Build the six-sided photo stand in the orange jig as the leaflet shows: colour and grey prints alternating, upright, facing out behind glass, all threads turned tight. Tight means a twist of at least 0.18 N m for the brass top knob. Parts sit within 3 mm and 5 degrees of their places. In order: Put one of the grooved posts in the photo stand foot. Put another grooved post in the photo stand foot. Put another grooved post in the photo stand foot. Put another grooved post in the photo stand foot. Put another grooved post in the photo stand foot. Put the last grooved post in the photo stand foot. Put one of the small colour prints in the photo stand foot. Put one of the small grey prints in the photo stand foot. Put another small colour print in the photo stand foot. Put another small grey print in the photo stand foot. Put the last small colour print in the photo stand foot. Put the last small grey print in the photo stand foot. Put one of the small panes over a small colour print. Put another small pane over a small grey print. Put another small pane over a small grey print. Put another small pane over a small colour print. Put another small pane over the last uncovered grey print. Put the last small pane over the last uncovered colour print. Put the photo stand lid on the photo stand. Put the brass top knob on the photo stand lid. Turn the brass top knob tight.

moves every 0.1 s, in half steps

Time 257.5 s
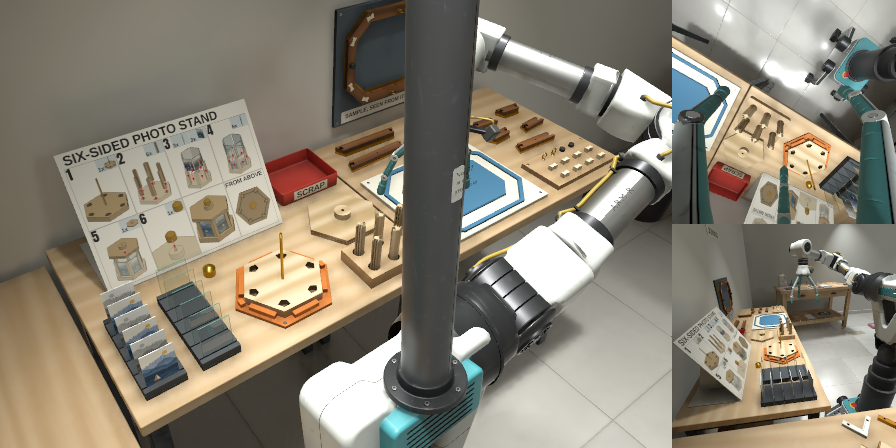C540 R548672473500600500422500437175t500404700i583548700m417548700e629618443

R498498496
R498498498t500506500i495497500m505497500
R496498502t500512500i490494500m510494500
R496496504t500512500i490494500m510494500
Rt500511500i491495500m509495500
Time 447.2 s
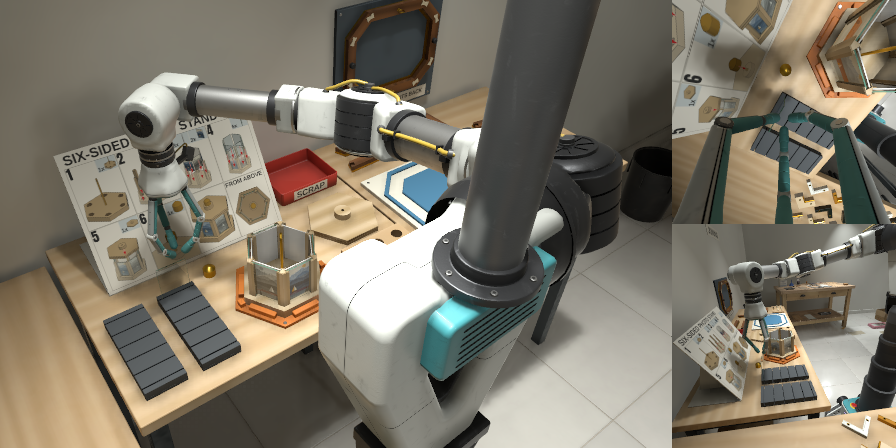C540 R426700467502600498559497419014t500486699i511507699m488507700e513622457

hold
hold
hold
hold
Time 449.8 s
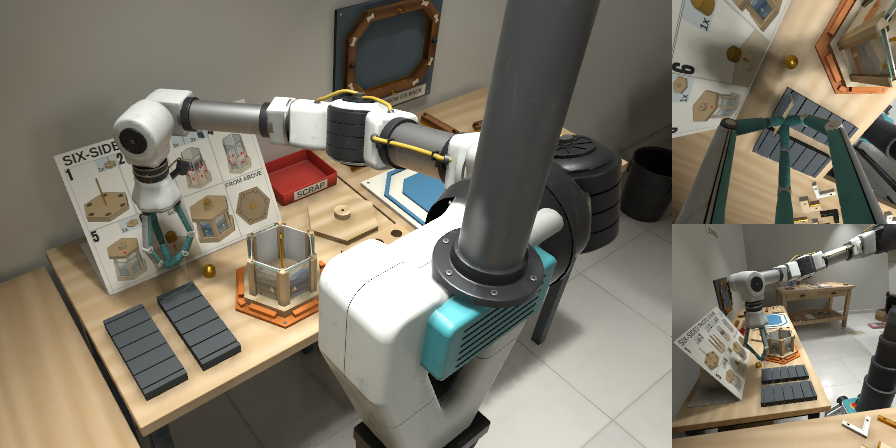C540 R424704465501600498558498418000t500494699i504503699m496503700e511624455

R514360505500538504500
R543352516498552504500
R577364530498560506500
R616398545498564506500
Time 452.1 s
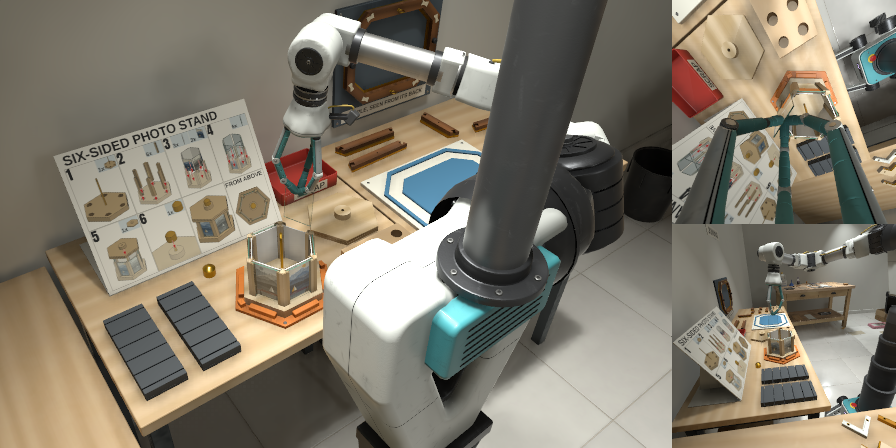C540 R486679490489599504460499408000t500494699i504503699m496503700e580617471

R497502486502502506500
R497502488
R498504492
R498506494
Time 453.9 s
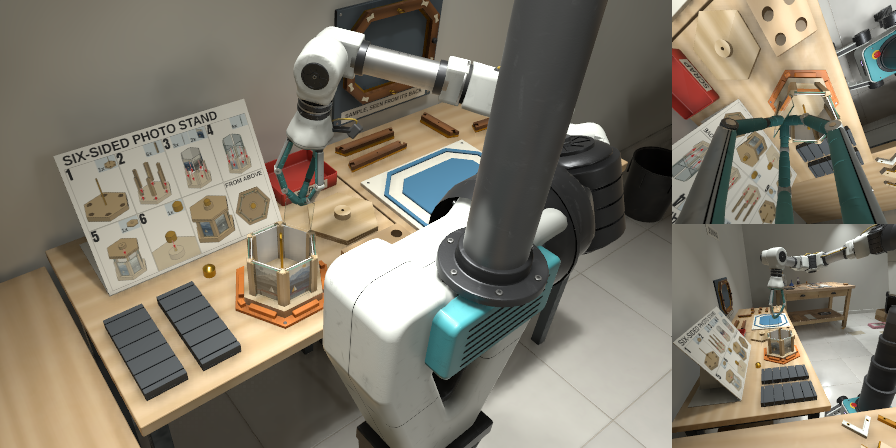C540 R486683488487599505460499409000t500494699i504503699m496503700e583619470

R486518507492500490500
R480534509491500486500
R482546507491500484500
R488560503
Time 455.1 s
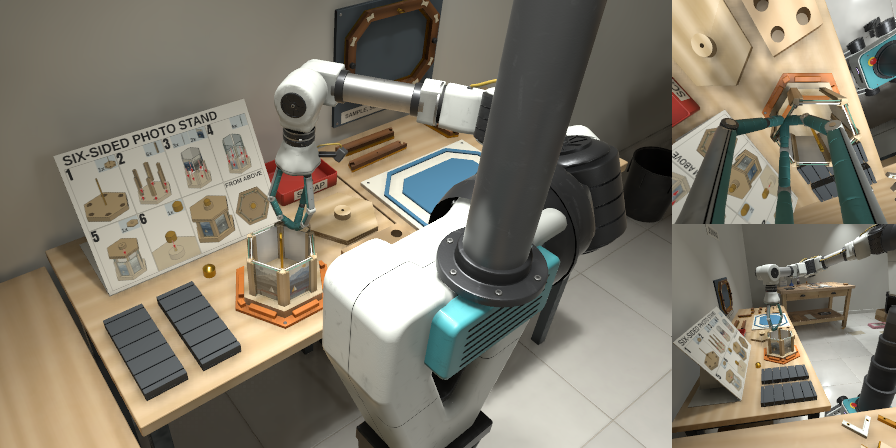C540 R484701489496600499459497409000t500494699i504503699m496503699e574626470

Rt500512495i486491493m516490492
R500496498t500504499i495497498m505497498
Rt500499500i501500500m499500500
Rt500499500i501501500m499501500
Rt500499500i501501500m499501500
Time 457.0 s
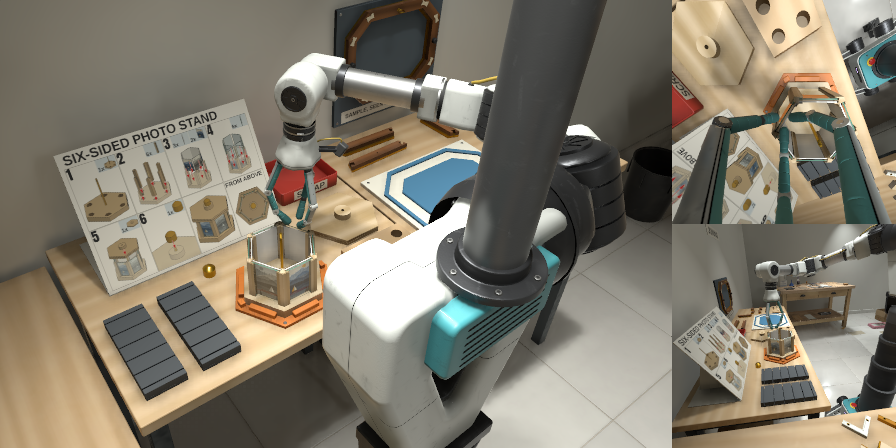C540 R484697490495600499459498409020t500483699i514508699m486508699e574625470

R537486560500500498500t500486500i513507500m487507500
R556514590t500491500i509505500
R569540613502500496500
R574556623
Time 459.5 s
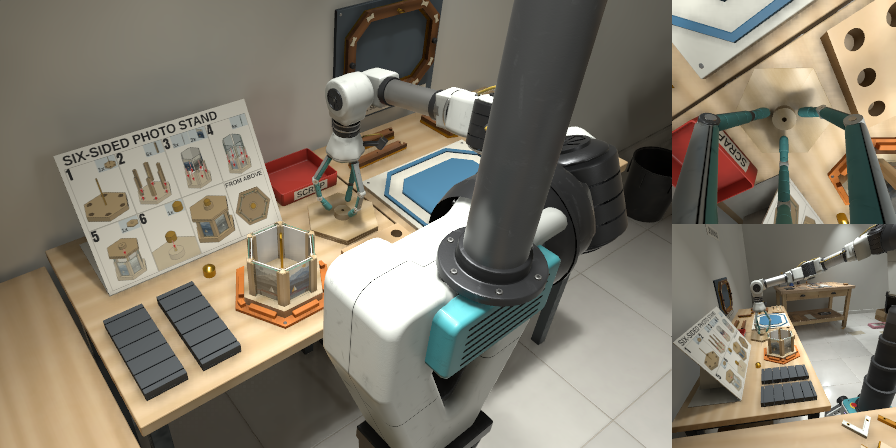C540 R509723532500600500460500409050t500469699i527516700m473515699e570629469

R500518496
hold
hold
hold
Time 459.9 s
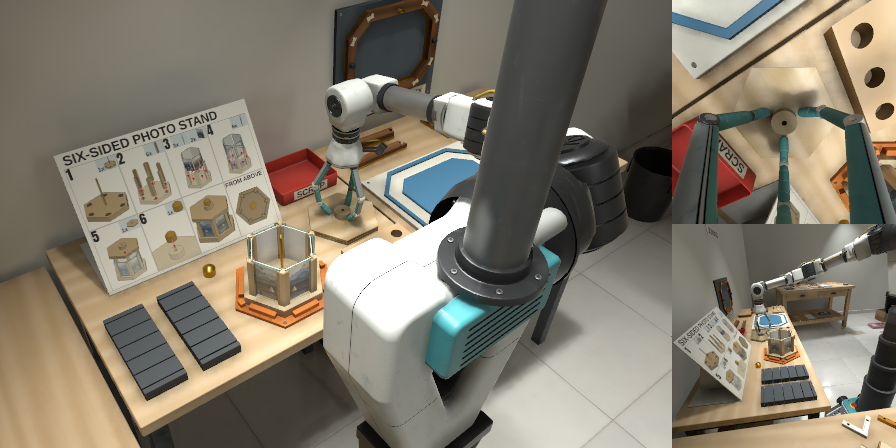C540 R509726532500600500460500409050t500469699i527516700m473515699e569631469

hold
Rt500504500i496497500m504498500
R500498496
Rt500504500i496498500
Rt500504500i495498500m504498500
Rt500504500i495498500
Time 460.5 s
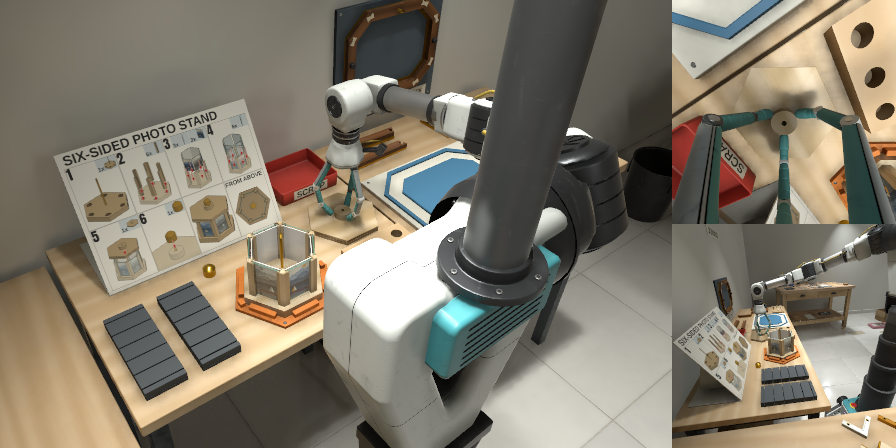C540 R509726532500600500460500409038t500474699i522513700m478513699e569631469

Rt500504500i499500500m504498500
Rt500502499i496497498m503498499
Rt500508498i488492496m511493497
Rt500511496i483490494m515491495
Rt500511497i485491495
hold
Rm514493496
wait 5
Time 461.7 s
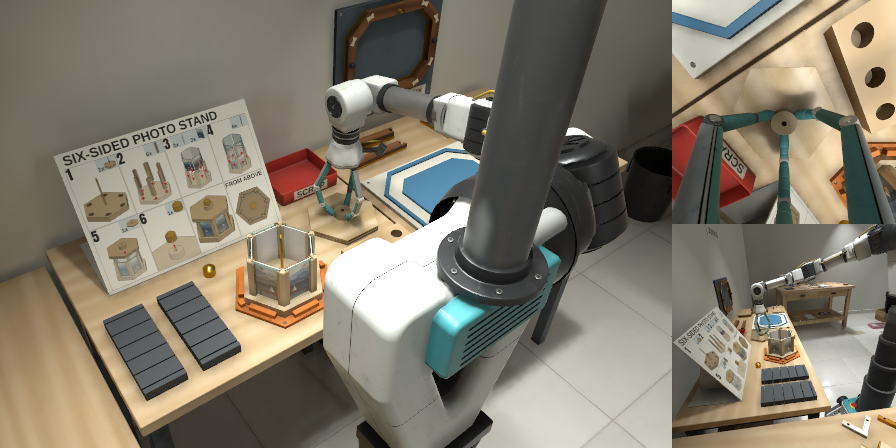C540 R509726532500600500460500409035t500476699i521512699m480512699e569631469

hold
R502462496
R502426496
R498378492
R491348482
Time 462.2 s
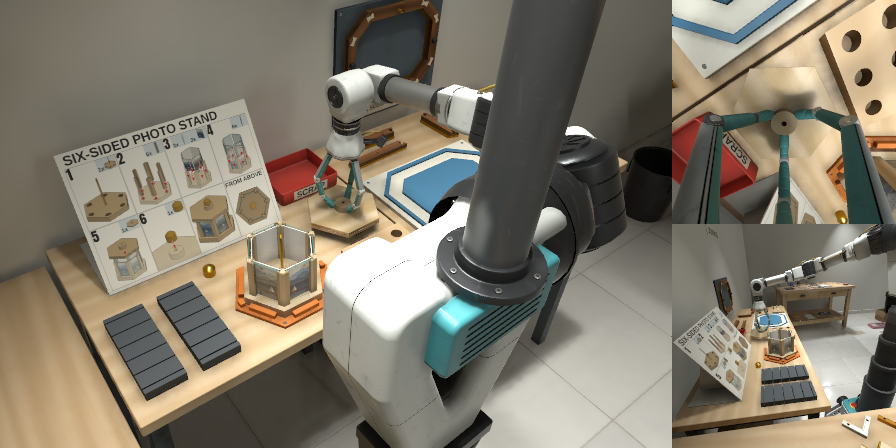C540 R509720532500600500460500409035t500476699i521512699m480512699e572627470

R476338455t500512497i483490495m516491495
R460346424t500514497i481488494m518489494
R443376388t500515496i479487493m520488493
R430406365
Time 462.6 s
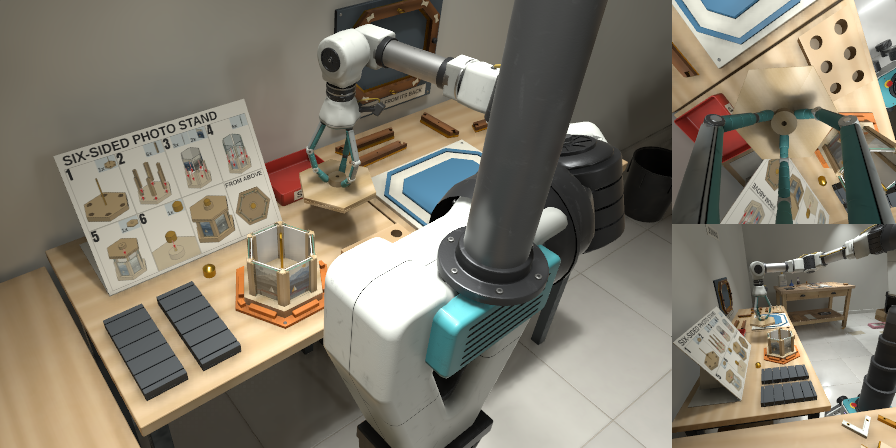C540 R504694523499600501459501409034t500476699i521511699m480512699e578619472

R419432350498500498500
R415448342i479488493
R413456338
R415460340
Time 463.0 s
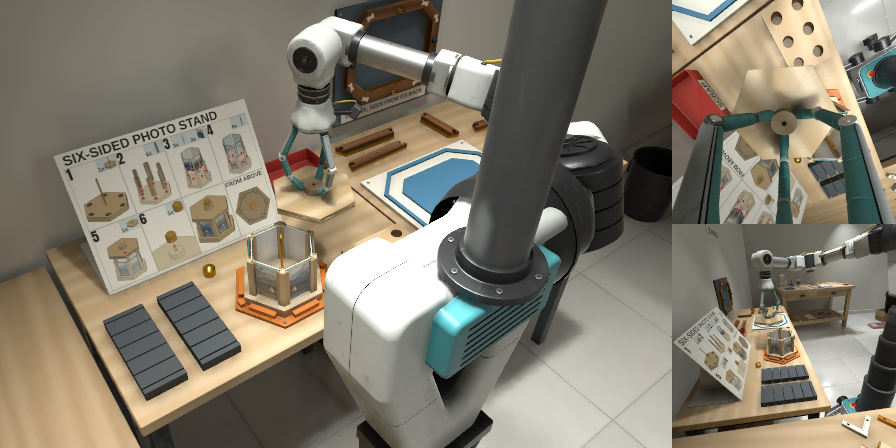C540 R492686502500600501459501409034t500476699i521511699m480512699e575618472

R421472349
R432486369
R452512404
R471532441
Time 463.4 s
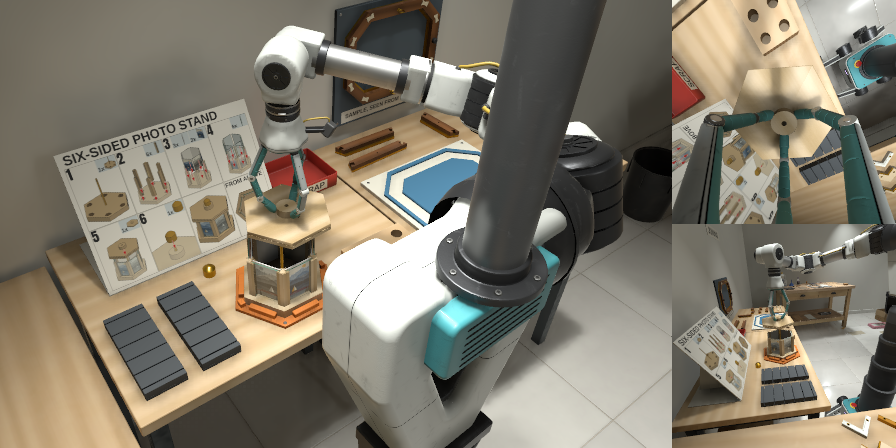C540 R479682478500600501459501409034t500476699i521511699m480512699e567620472

R487532471i478489493m519488493
hold
hold
hold
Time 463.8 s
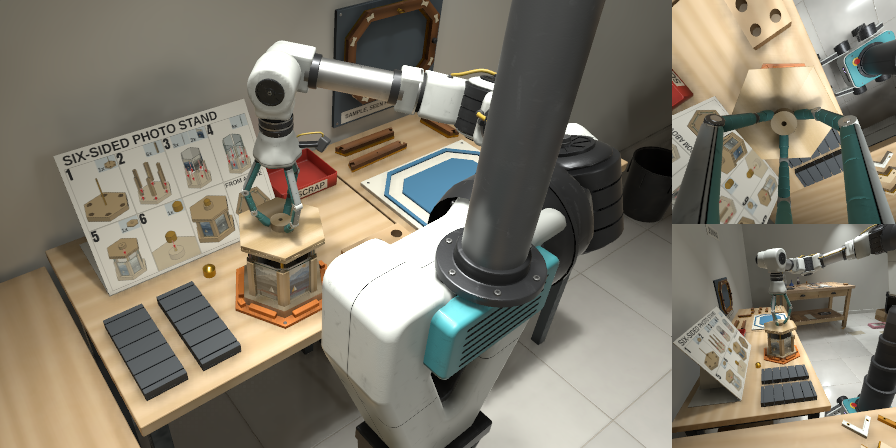C540 R477687475500600500459500409034t500476699i520512699m480512699e565623472

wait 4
R500498498
hold
hold
R500500498500502500500
R500504498500506500500
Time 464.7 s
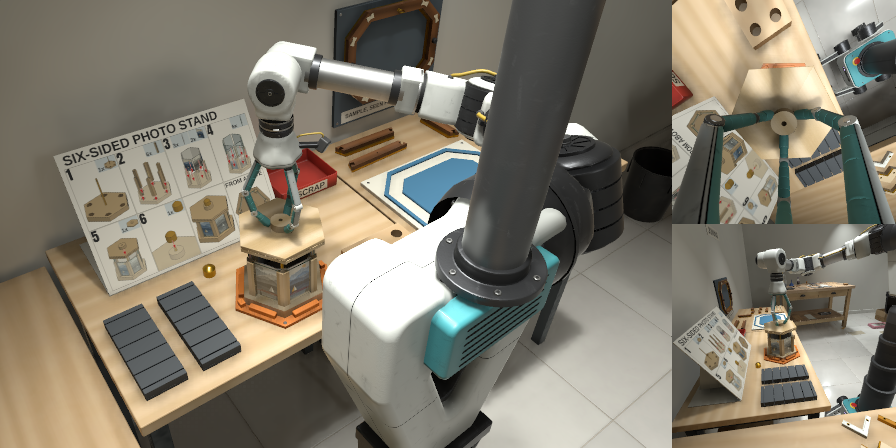C540 R477687475500600500459500409034t500476699i520512699m480512699e565623472

R500508498498508500500
R500510498498508500500
R500512498
R500512496
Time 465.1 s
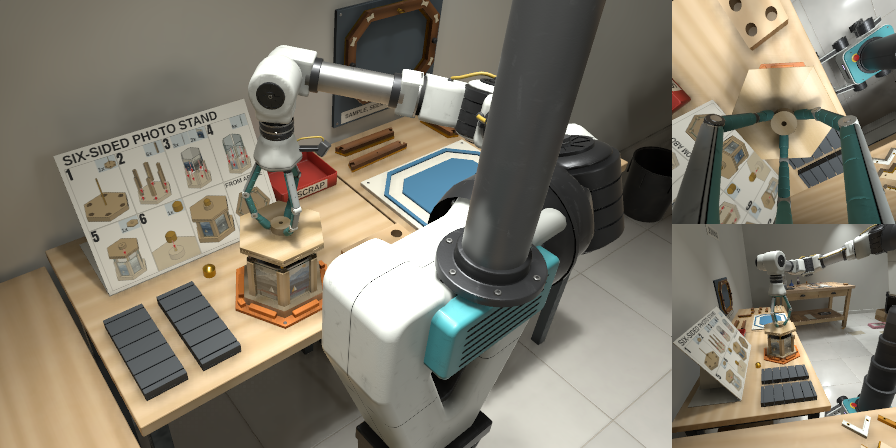C540 R477689475500600499456499410034t500476699i520512699m480512699e566624471

R500512496
R500512496
R500514496
R500514496
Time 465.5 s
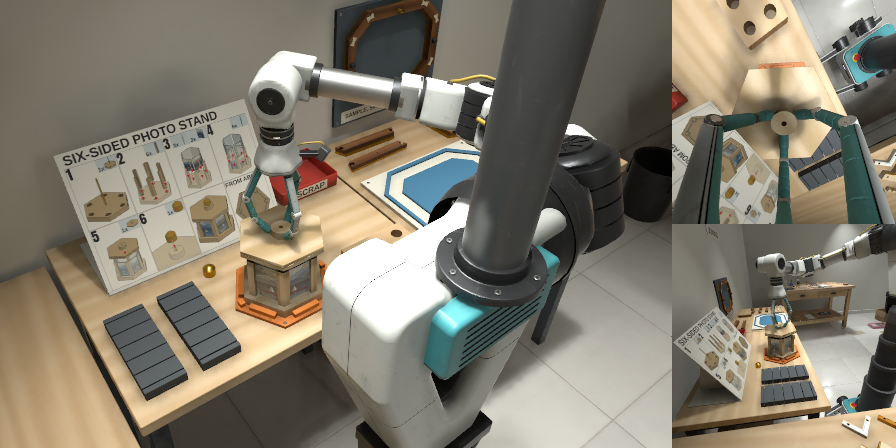C540 R477692475500600499455499410034t500476699i520512699m480512699e566625471

R500512498
R500512498
R500512498
R500512496
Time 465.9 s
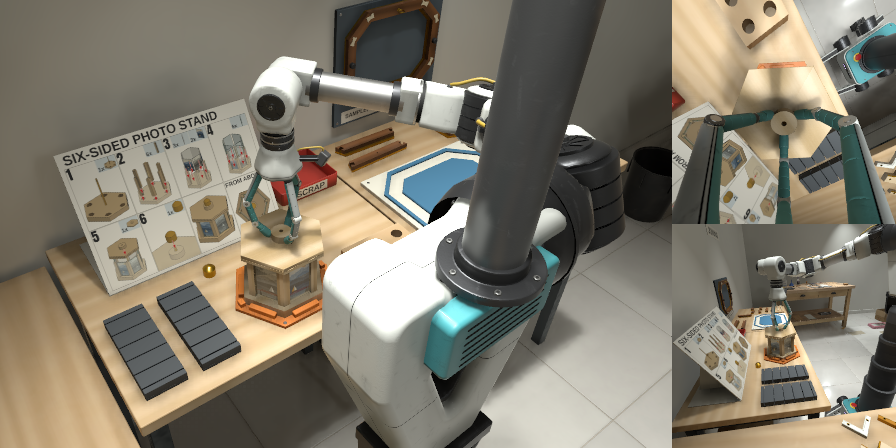C540 R477694475500600499455499410034t500476699i520512699m480512699e566626471

R500512496
R500514496
R500512498
R500510498
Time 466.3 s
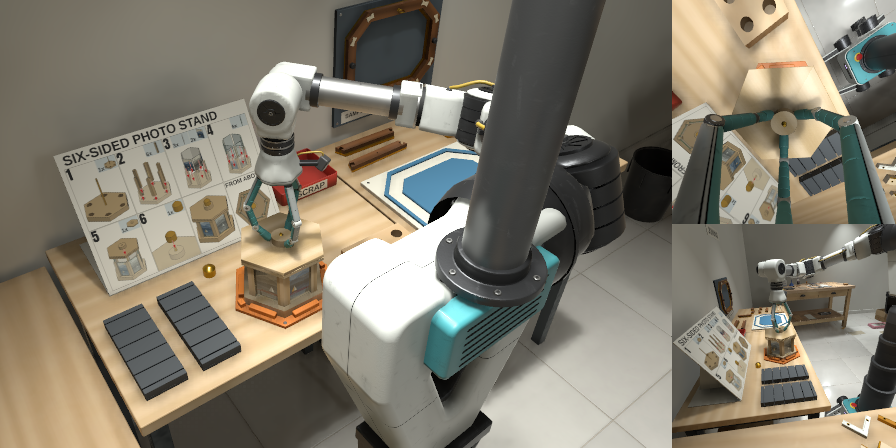C540 R477697475500600499455499410034t500476699i520512699m480512699e566627470

R500506498
hold
hold
R500498496
Ri479488492m520489492
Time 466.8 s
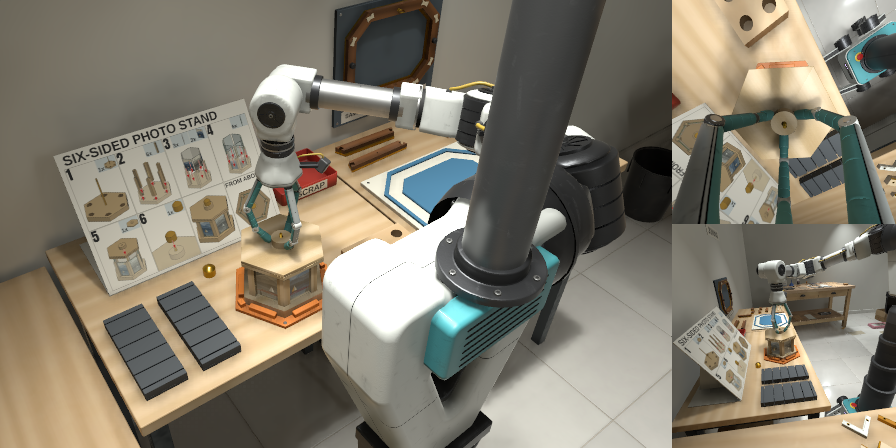C540 R477698475500600499455499410034t500476699i520512699m480512699e566627470

hold
Rt500514496i480488493m519489493
Rt500507498i490495497m509495497
R500496498t500499500i500501500m500500501
Ri501501500m499500500
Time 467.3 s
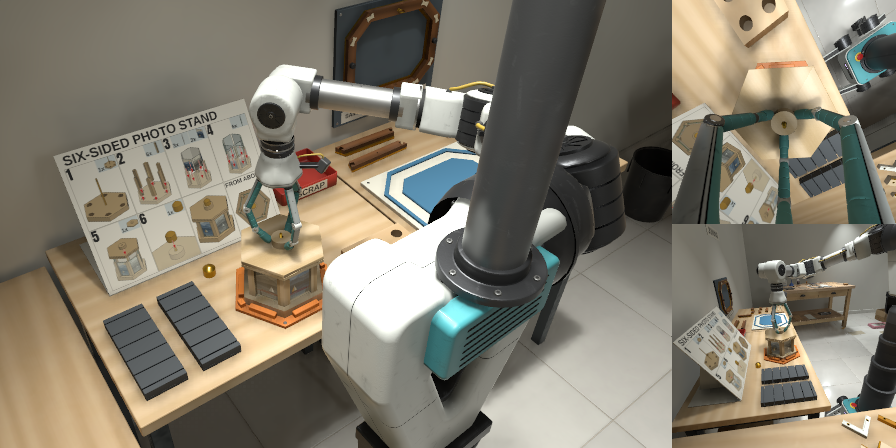C540 R477698475500600499455499410036t500476699i521512700m479512699e566627470

Rt500499500i501501500m499500500
Rt500498500i501501500m498501500
Rt500497500i502501500m497501500
Rt500497500i503501500m497502500
Ri503501500
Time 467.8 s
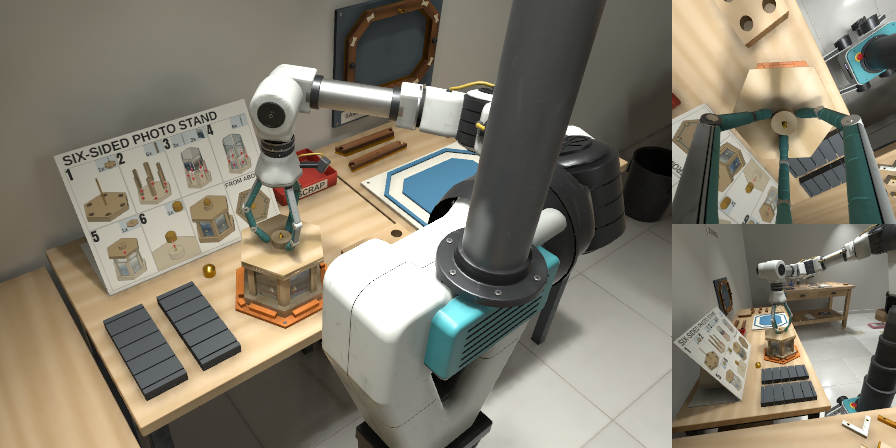C540 R477698475500600499455499410044t500472699i524514700m476514699e566627470

R500490496502498500500t500503501i497498500m503499500
R500460496502486500500t500502500i495497499m504498499
R492428498502468500500t500507498i488493497m511494497e497460512
R470404503500430500500t500502500i498499500m502499500e471446515
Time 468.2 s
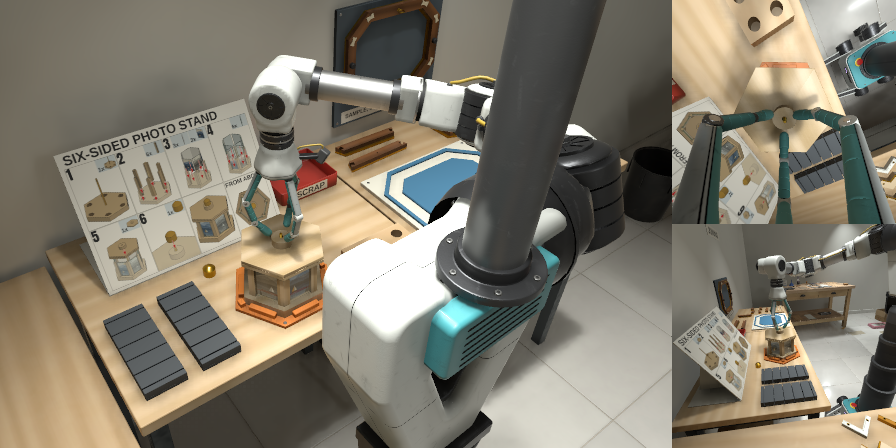C540 R477691475500600500464500407030t500476698i517510698m482510698e566625471

R442406509500394500500t500507499i493496498m506496499e443446513
R413442516500366500500t500498502i505503502m495502502
R393486521500354500500t500498501m496502501
R385524521500350500500t500496501
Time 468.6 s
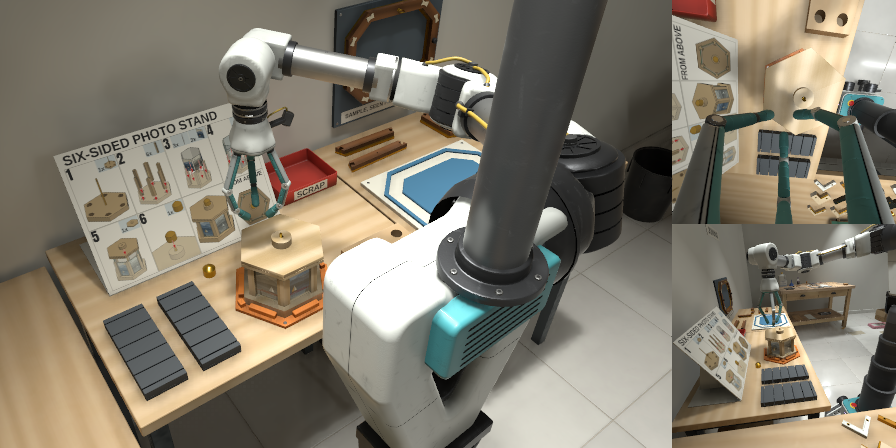C540 R464683478501600499533499405035t500476700i521512700m479512699e554618472

R387546521502350500500i502501500
R391558521502348502500
R399568521502348502500
R409582518502348504500
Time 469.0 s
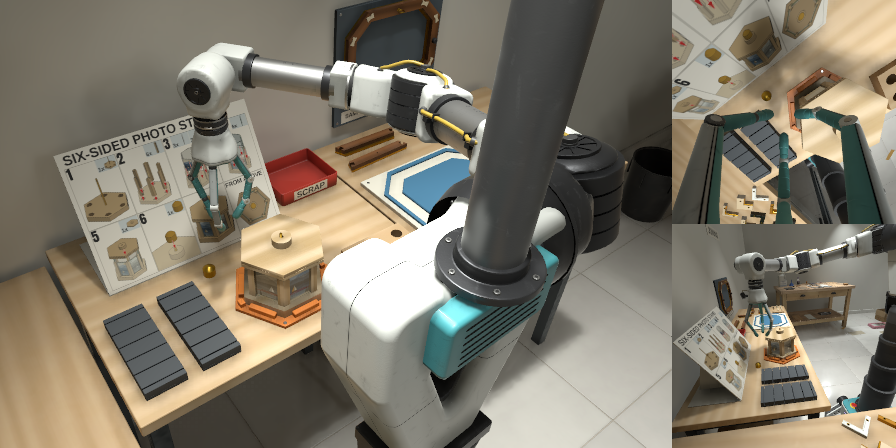C540 R447693482501600499591498459037t500475700i522512700m478512699e536618468

R421596516502350504500
R442612511502356504500
R464616506502368502500
R484606501502398502500
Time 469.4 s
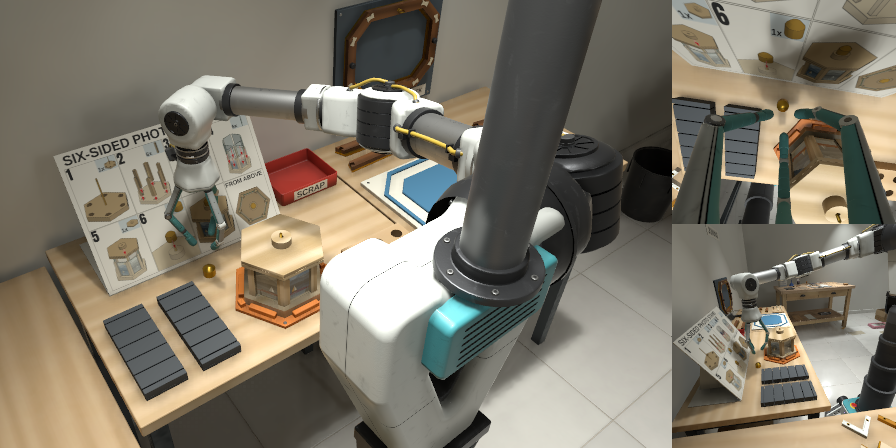C540 R438708484501600500596499526037t500475700i522512700m478512699e523623462

R494584498500428502500
R498552498500460502500
hold
hold
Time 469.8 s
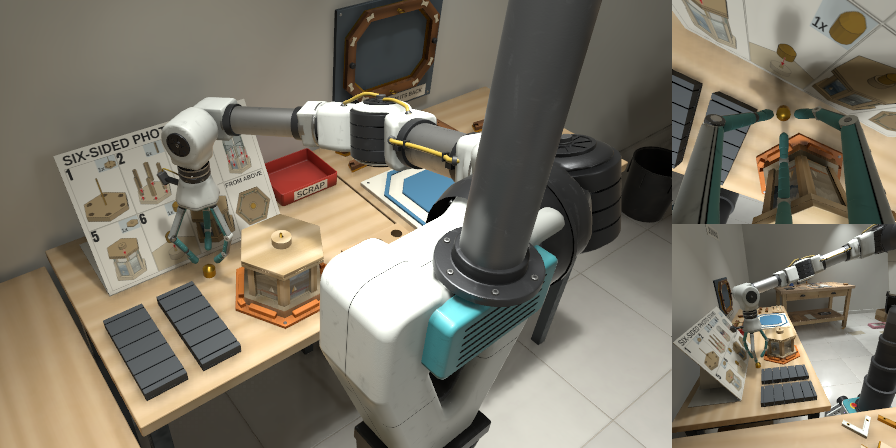C540 R437719485500600500583500555037t500475700i522512700m478512699e521627459

hold
hold
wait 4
R502518496
R502540496
